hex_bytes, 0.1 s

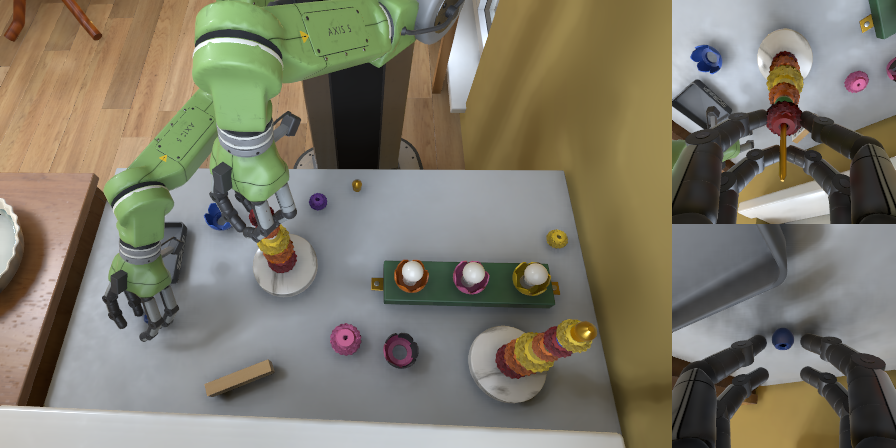R -382 727 161, -26 80 -54, 90 0 -44, 31, tips 18 -24 147, 18 24 147, -18 24 147, -18 -24 147. L -143 523 255, -16 97 -20, 80 1 -60, 26, tips 18 21 146, 18 -22 147, -18 -7 142, -18 8 142. Base. Camera 753, -5 90 43, 100 5 0

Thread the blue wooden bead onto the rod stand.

8008008007F78027F5C6180082B7FE8007D58058007D7809800829809800800800800800800E8E80081A80F8007D8814800800800800800800800800800
